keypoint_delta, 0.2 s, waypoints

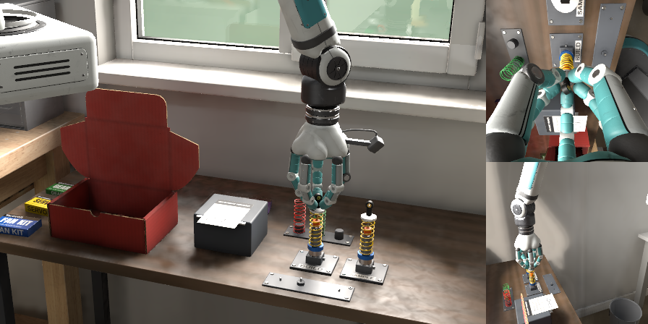R 142 524 1190, 0 100 0, -96 0 -28, 18, tips 0 -17 147, 16 -5 146, 10 13 147, -10 14 146, -16 -6 146. Base. Camera 661, 0 36 93, 100 -1 0

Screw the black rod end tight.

R499501501488500496514500503t500507499i494503500m495494499r504495500l507503500 B500500500
